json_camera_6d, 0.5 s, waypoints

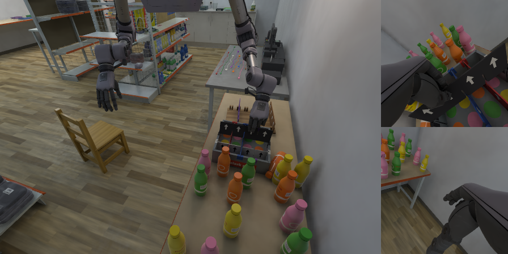R -343 -117 852, 13 80 58, 5 58 -81, 96, tips 15 -12 123, 26 105 124, 5 106 125, -16 106 122, -40 102 103. L 294 9 883, -3 83 55, 39 -50 77, 0, tips 15 -39 123, 21 -52 125, 5 -51 125, -12 -42 56, -28 -40 51. Base. Camera 1496, -2 -78 -62
{"right": {"position": [-0.343, -0.117, 0.852], "rotation": [0.990, -0.133, -0.038, 0.047, 0.581, -0.813], "gripper": 0.096, "thumb": [0.015, -0.012, 0.123], "index": [0.026, 0.105, 0.124], "middle": [0.005, 0.106, 0.125], "ring": [-0.016, 0.106, 0.122], "little": [-0.040, 0.102, 0.103]}, "left": {"position": [0.294, 0.009, 0.883], "rotation": [-0.921, -0.238, 0.308, 0.388, -0.499, 0.775], "gripper": 0.000, "thumb": [0.015, -0.039, 0.123], "index": [0.021, -0.052, 0.125], "middle": [0.005, -0.051, 0.125], "ring": [-0.012, -0.042, 0.056], "little": [-0.028, -0.040, 0.051]}, "base": [0.000, 0.000, 0.000]}

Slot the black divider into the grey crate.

{"right": {"position": [-0.343, -0.117, 0.851], "rotation": [0.990, -0.133, -0.038, 0.047, 0.581, -0.812], "gripper": 0.096, "thumb": [0.015, -0.012, 0.123], "index": [0.026, 0.105, 0.124], "middle": [0.005, 0.106, 0.125], "ring": [-0.016, 0.106, 0.122], "little": [-0.040, 0.102, 0.103]}, "left": {"position": [0.294, 0.021, 0.893], "rotation": [-0.921, -0.237, 0.308, 0.388, -0.499, 0.775], "gripper": 0.000, "thumb": [0.019, -0.067, 0.110], "index": [0.020, -0.037, 0.118], "middle": [0.005, -0.035, 0.116], "ring": [-0.012, -0.042, 0.056], "little": [-0.027, -0.039, 0.052]}, "base": [0.000, 0.000, 0.000]}
